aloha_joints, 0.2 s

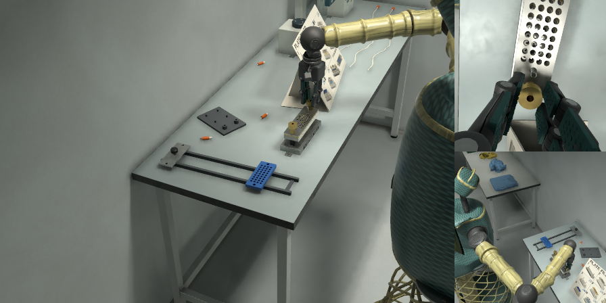R joints 107 79 69 114 -88 -86 130, 616 -493 119, 0 0 -100, 99 -11 0, 27. Torso joints 613. Base. Camera 13 1145 1140, 41 -70 -58, -88 -47 -5
[1.875, 1.386, 1.210, 1.982, -1.544, -1.494, 2.264, 0.24, 0.613, 0.000, 0.000, 0.000]

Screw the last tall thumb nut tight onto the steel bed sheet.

[1.875, 1.386, 1.210, 1.983, -1.543, -1.495, 2.256, 0.33, 0.613, 0.000, 0.000, 0.000]
